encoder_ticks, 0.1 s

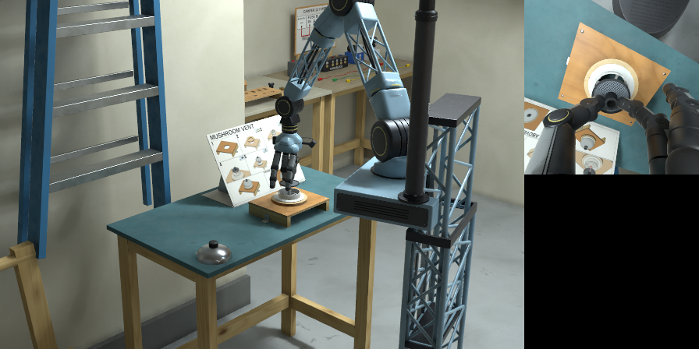R joints 41 35 18 122 -23 27 -102, 549 -235 1005, -1 0 -100, -11 99 0, 18, tips 0 -22 175, 30 95 177, 0 19 177, -30 95 176. Torso joints 648. Camera -635 2193 1989, 44 -83 -34, -88 -47 0
2513,2442,2254,3432,1791,2359,892,18,0,-22,175,30,95,177,0,19,177,-30,95,176,648

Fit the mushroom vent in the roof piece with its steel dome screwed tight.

2508,2452,2248,3432,1785,2349,897,3,0,-12,172,30,95,177,0,2,171,-30,95,176,648
